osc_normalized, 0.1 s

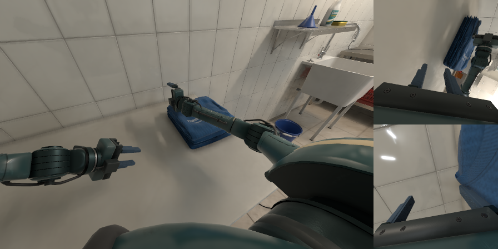R 745 -280 944, 99 1 -14, -14 0 -99, 110. L 442 -10 914, 26 -72 -64, 21 -61 77, 41. Base. Head -28 40. Camera 104 -40 1297, 68 -36 -64, -47 -88 0

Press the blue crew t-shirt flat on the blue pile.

[0.000, -0.001, -0.014, 0.000, 0.000, 0.000, -1.00, 0.000, 0.000, 0.000, 0.000, 0.000, 0.000, 0.25, 0.000, 0.000, 0.000, 0.000, 0.000]
